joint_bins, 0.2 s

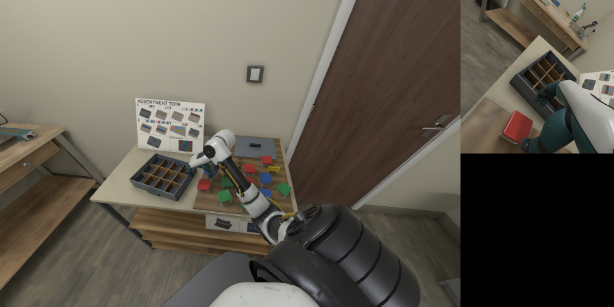R joints 17 19 115 44 -98 -26, 469 -223 116, 0 0 -100, 70 71 0, 67, tips 15 6 125, 23 88 125, 6 88 125, -10 41 66, -21 39 59. Torso joints 395. Base. Head -40 43. Camera 65 -50 661, 55 -46 -69, -64 -77 1

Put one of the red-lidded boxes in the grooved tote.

128 127 128 127 128 128 178 128 128 128 128 128 128 128 128 128 128 128 128 128 128 128 128 129 129 127 128 128
